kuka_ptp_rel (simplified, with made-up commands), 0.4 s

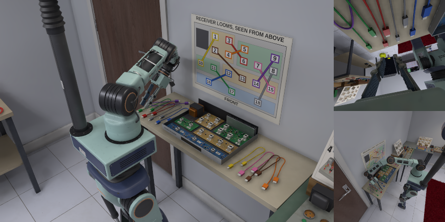R joints -20 79 26 52 1 88 -141, 390 357 87, -71 6 -71, -8 -100 0, 30. Torso joints 443. Base. Camera -457 -868 991, 53 65 -55, 75 -66 -6

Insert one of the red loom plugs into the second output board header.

PTP_REL {A1 -1.09, A2 5.30, A3 -0.40, A4 -4.72, A5 -0.83, A6 -0.54, A7 -1.11}
